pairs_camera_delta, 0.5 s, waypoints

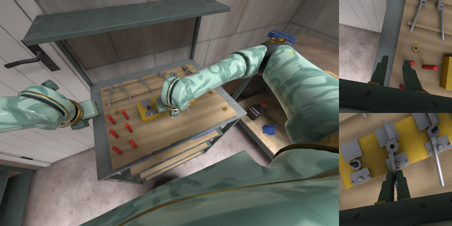R -1 -21 501, -11 14 98, 97 -21 14, 7. L -295 12 427, -20 10 97, 91 -34 23, 30. Base. Camera 483, 0 -56 -83

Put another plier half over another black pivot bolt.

R: position x=-3 y=+7 z=+12 rotation rx=+0.4 ry=-0.1 rz=+0.3 grip=-7 | L: position x=+0 y=+0 z=+0
